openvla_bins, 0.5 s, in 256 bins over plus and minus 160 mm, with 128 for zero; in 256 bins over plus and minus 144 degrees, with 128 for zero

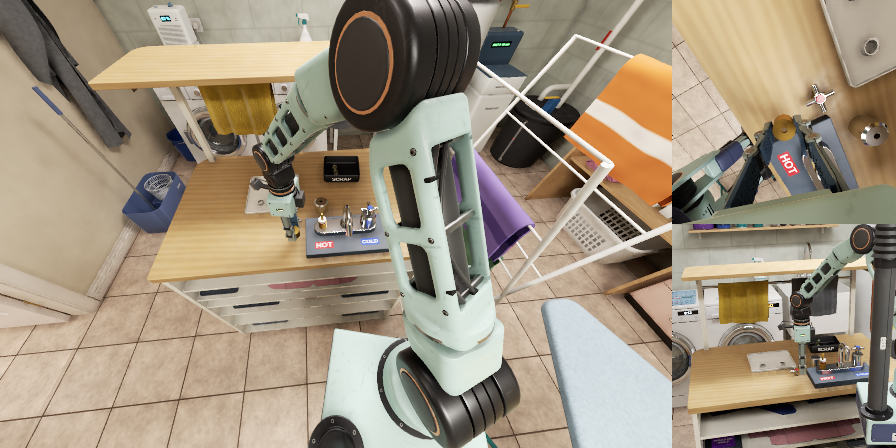R -135 19 706, 0 60 80, 11 -79 60, 35. Camera 645, 0 -60 -80

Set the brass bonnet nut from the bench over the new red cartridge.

161 102 105 128 100 91 47
